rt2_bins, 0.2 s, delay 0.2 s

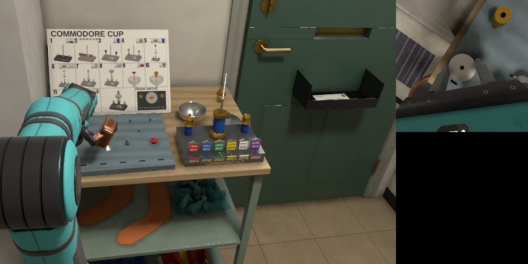R 448 150 821, 19 36 -91, 88 -48 0, 57. Camera -502 -244 1590, 82 0 -57, 5 -100 8

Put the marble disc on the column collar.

0 138 101 157 128 128 134 147
